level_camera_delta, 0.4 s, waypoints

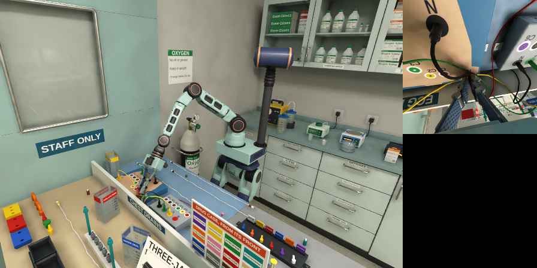R -292 698 978, -36 75 -55, 85 1 -53, 10. Base. Camera 1621, 1 36 93, 100 -3 0

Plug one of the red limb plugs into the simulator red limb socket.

R500497501501500498490 B500500500
